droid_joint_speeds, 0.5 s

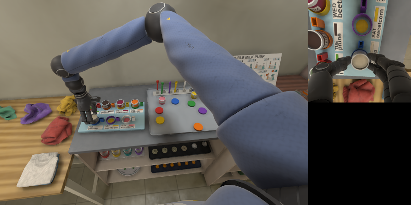R joints 98 -2 -112 87 -69 10 11, 720 206 67, -1 -1 -100, -98 21 1, 41, tips 0 -33 176, 15 31 178, -15 31 178. Torso joints 764. Base. Head -15 46. Camera 136 -23 720, 67 -18 -72, -26 -97 0

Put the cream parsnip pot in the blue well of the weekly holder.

[-0.01, 0.00, 0.00, 0.00, 0.00, 0.00, 0.00, 0.72, 0.000, -0.028, 0.007, 0.000, 0.021, 0.004, 0.000, 0.023, 0.005, 0.000, 0.000, 0.000, 0.000, 0.00, 0.00]
